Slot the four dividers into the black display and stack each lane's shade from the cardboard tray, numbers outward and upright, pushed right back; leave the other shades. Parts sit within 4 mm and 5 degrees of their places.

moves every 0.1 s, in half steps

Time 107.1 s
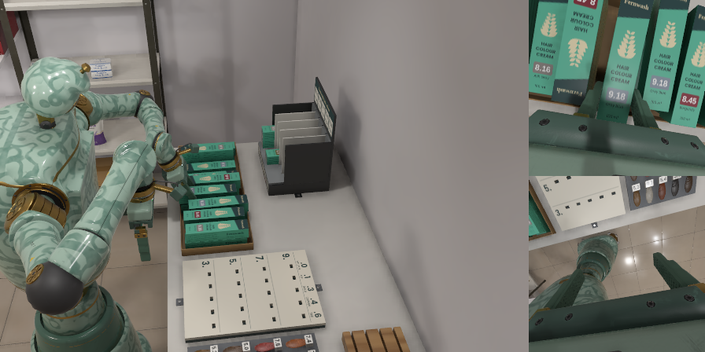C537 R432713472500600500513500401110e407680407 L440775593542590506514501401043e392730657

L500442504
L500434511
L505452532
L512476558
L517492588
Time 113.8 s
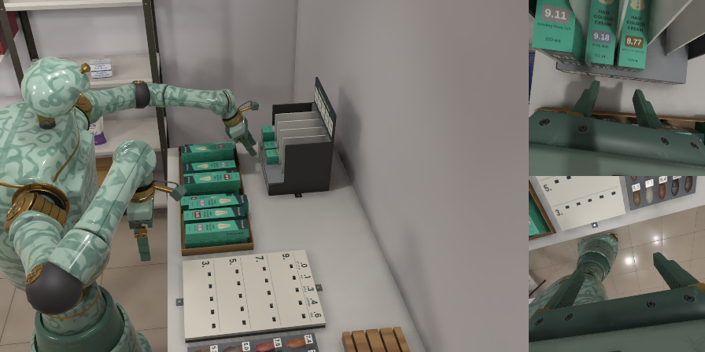C537 R431713472500600500513500401110e407680407 L486770648548588501499502400053e390723660

L475488460499572502500
L479490455500586504500
L476490452502596505500
L474490451502600505500
L473490453503600503500
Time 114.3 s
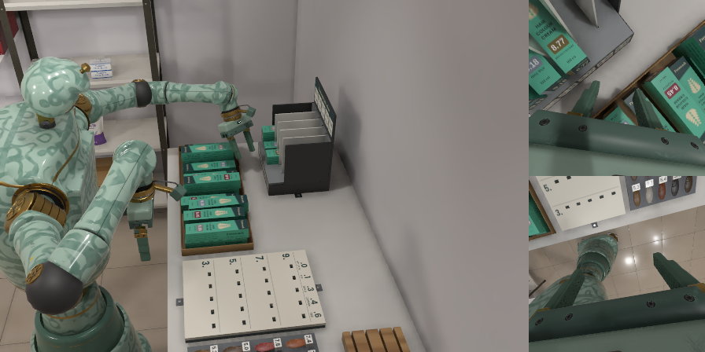C537 R432713472500600500513500401110e407680407 L480768637532590470431501428053e391722660

L473490453505602504500
L472490455506600502500
L472490457506602500500
L472492461506600500500
L471492463509602499500
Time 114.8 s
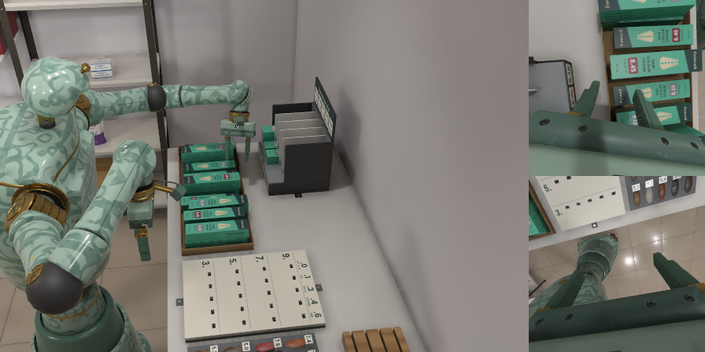C537 R432713472500600500513500401110e407680407 L472766624491593463403501525053e405721651

L473492466508600497500
L474490466506600496500
L476492467506600496500
L481492471506592496500e526484478
L484492475504580495500e518478488
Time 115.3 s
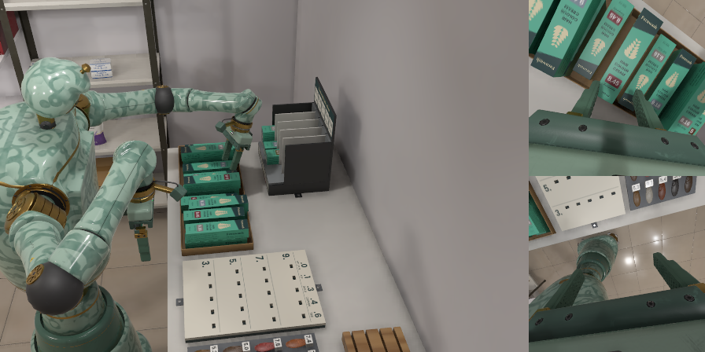C537 R432713471500600500513500401110e407680407 L466764616471595488461500592053e414719643

L488494482501560496500e511480494
L491496490501536498500
L496498494501518498500
L499498497500506500500
hold
